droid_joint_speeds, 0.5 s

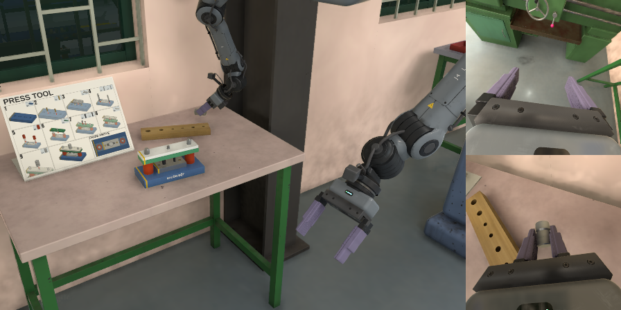R joints -4 44 -132 51 36 -62 -3, -81 -617 53, 33 -65 -68, -90 -43 -3, 28. L joints 66 64 -123 94 14 -22 -89, 527 377 259, 73 -13 -67, -18 -98 0, 94. Torso joints 744. Base. Camera 1185 749 854, -64 -60 -48, -69 73 1

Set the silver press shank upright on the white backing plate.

[0.33, 0.74, 0.51, 1.11, -0.05, 0.67, -0.30, 0.83, 0.00, 0.00, 0.00, 0.00, 0.00, 0.00, 0.00, 0.00, 0.000, 0.000, 0.000, 0.000]
